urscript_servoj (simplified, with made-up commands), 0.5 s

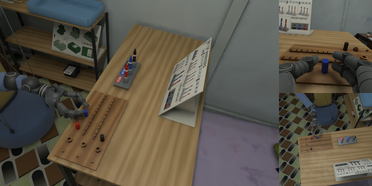R joints -3 22 -30 100 29 -20 107, 784 -212 58, 97 -2 -26, -2 -100 0, 30, tips 0 -27 177, 15 25 178, -15 26 178. Torso joints 877. Base. Camera 1149 -723 886, -12 64 -76, 96 28 8
servoj([-0.0580, 0.3790, -0.5318, 1.7374, 0.4977, -0.3432, 1.8749])
rq_move(204)
set_thumb([0.000, -0.027, 0.177])
set_index([0.015, 0.025, 0.178])
set_middle([-0.015, 0.026, 0.178])
set_torso([0.877])
set_base([0.000, 0.000, 0.0000])

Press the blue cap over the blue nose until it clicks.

servoj([-0.0470, 0.3640, -0.5303, 1.6833, 0.4843, -0.3123, 1.8900])
rq_move(233)
set_thumb([0.000, -0.017, 0.177])
set_index([0.015, 0.017, 0.178])
set_middle([-0.015, 0.018, 0.179])
set_base([0.000, 0.000, -0.0001])
